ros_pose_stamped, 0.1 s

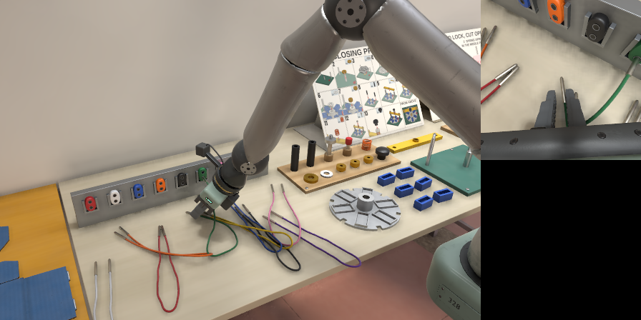R 388 -518 21, 36 -48 -80, -79 -61 0, 13. Camera 663 232 606, -40 -77 -49, -89 46 0
pose: {position: {x: 0.3876, y: -0.5177, z: 0.0205}, orientation: {x: 0.851, y: -0.419, z: 0.283, w: 0.141}}
gripper: {position: 0.0132}

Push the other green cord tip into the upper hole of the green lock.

pose: {position: {x: 0.3877, y: -0.5178, z: 0.0216}, orientation: {x: 0.851, y: -0.424, z: 0.278, w: 0.138}}
gripper: {position: 0.0212}
